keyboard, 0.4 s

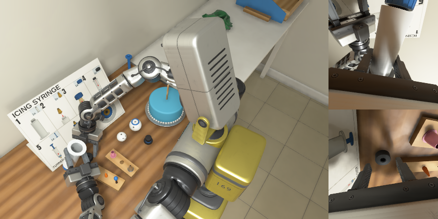R -261 1010 534, -9 94 -33, 96 0 -27, 58. L -274 866 463, -45 -16 88, -78 -41 -47, 45. Base. Camera 1915, 5 79 61, 100 -6 0

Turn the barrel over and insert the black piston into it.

R> a1 f19 s6 L> x10
